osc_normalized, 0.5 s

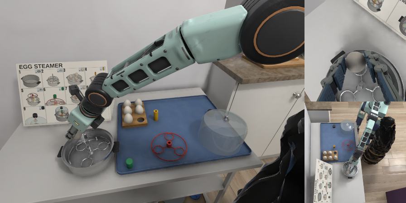R 864 -27 121, 61 -11 -78, -14 -99 3, 41. Base. Camera 485 306 544, 21 -79 -57, -97 -25 0

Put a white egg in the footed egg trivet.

[-0.011, -0.002, -0.148, 0.000, 0.000, 0.000, 0.42, 0.000, 0.000, 0.000]
